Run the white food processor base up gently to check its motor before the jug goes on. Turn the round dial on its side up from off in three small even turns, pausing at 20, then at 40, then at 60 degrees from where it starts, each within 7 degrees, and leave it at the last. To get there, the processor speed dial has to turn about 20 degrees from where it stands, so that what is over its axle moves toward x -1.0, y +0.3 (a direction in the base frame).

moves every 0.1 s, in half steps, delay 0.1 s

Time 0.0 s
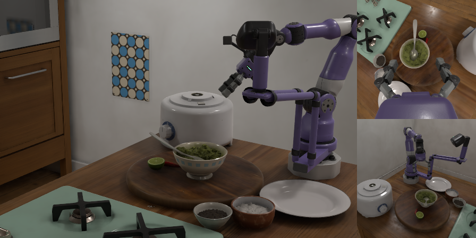C517 R529604640432572489498514599082

hold
R494498504492512498500
R485496508480530495500
R473496514468550494500
R464496520456568490500
R460496523451576490500
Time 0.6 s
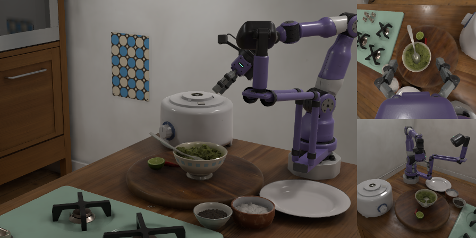C517 R523603643433574496534535587082

R459496525450580494500
R461500526451580497500
R461502526452582499500
R463504527453582502500
R463506527454582505500
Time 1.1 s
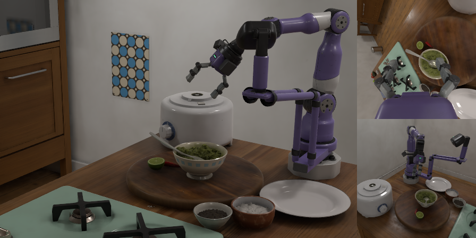C517 R513603649438578509577559524082

R465508528455584505500
R465510528455584507500
R467512528457582511500
R468514529459584512500
R469516528460584514500
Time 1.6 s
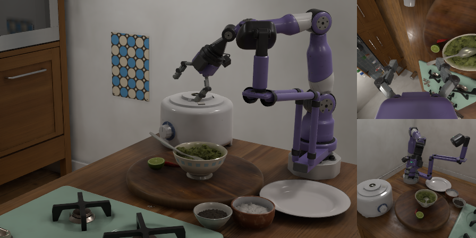C517 R502606658447581524551553432082

R471520528461584517500
R473522529463584518500
R475522530463584518500
R475524530466586521500
R477526529467586522500
